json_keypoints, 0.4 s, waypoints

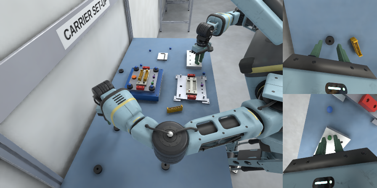R 443 -195 48, 0 0 -100, 44 90 0, 25. L 590 459 50, 0 0 -100, -91 -40 0, 48. Base. Camera 195 707 670, 46 -53 -71, -81 -58 -9
{"right": {"points": [442.2, -194.7, 168.4, 432.9, -215.1, 48.4, 452.6, -174.9, 48.4]}, "left": {"points": [590.3, 459.0, 169.9, 559.3, 444.9, 50.0, 621.1, 472.2, 49.9]}, "base": [0.0, 0.0, 0.000]}

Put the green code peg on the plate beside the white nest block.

{"right": {"points": [442.2, -195.0, 159.1, 432.9, -215.3, 39.1, 452.6, -175.2, 39.2]}, "left": {"points": [590.1, 458.6, 170.2, 559.1, 444.7, 50.2, 620.9, 472.0, 50.1]}}
